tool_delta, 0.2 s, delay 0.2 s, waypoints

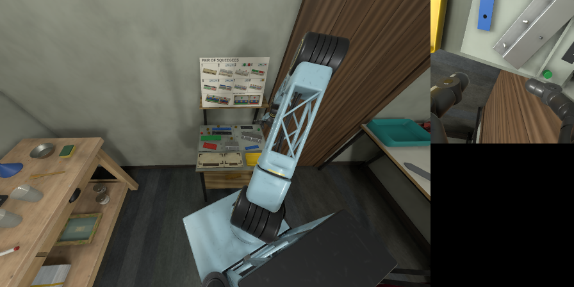R 391 803 764, 2 100 9, -35 -7 93, 79, tips 0 -60 176, 30 121 160, 0 42 173, -30 121 160. Camera 935, 0 78 63, 100 0 0

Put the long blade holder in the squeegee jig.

R562564560496499562478t500515493i500504497m500492488r500504497
